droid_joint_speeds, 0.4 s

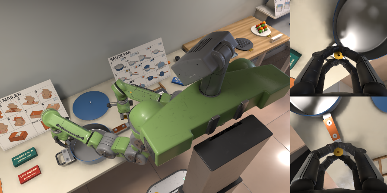R joints -44 12 70 18 136 125 -160, 449 166 952, 0 0 -100, 94 -33 0, 0, tips 19 -7 146, 18 5 145, -18 4 146, -18 -7 146. L joints 40 16 36 61 118 149 125, 461 524 933, 0 0 -100, -69 -72 0, 0, tips 19 3 146, 18 -3 146, -18 -4 146, -18 2 146. Torso joints 748. Base. Camera -288 393 2041, 57 -28 -77, -48 -88 -3

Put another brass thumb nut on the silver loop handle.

[0.01, -0.02, 0.02, 0.01, 0.00, 0.00, -0.01, 1.00, 0.000, 0.000, 0.000, 0.000, 0.000, 0.000, 0.000, 0.000, 0.000, 0.000, 0.000, 0.000, -0.01, -0.01, 0.01, 0.01, -0.01, 0.01, 0.00, 1.00, 0.000, 0.007, 0.003, 0.000, -0.008, 0.003, 0.000, -0.012, 0.006, 0.000, 0.008, 0.004, 0.000, -0.013, 0.107, 0.001]
